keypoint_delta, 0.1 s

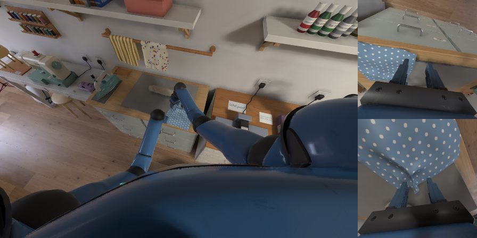R -36 801 563, -20 98 8, -75 -10 -65, 48. L -122 779 414, -2 93 37, -96 -12 24, 44. Base. Camera 1715, 0 88 48, 100 0 0

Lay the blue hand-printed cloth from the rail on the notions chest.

R501493477519501499499503511 L475489496507496511506496505 B500500500
